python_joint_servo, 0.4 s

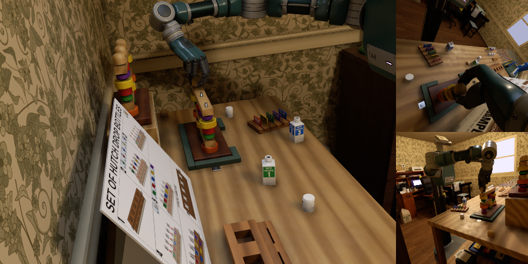R joints 98 33 -100 52 134 -103 -108, 589 -187 181, 1 1 -100, -65 76 0, 25, tips 15 26 124, 24 67 125, 6 66 125, -10 43 56, -22 42 51. Torso joints 697. Base. Camera 712 920 572, -9 -89 -45, -98 15 -10
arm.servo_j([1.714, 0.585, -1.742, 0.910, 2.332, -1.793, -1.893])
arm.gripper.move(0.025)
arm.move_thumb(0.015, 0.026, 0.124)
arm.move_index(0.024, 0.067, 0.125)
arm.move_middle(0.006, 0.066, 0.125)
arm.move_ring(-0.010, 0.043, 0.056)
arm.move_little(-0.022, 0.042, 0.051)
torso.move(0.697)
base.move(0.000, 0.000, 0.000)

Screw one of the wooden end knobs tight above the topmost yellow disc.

arm.servo_j([1.716, 0.704, -1.718, 1.066, 2.340, -1.590, -1.619])
arm.gripper.move(0.010)
arm.move_thumb(0.017, 0.046, 0.118)
arm.move_index(0.023, 0.058, 0.123)
arm.move_middle(0.005, 0.057, 0.122)
arm.move_little(-0.021, 0.041, 0.051)
